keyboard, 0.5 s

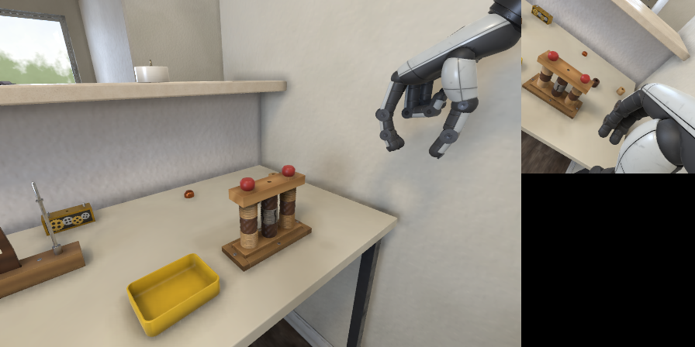R 273 108 427, 1 100 -1, -62 1 78, 46, tips 21 33 176, 34 100 178, 9 100 177, -14 57 94, -30 56 85. Base. Camera 360, 0 36 93, 100 1 0

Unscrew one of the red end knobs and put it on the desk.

> a25 f8 w7
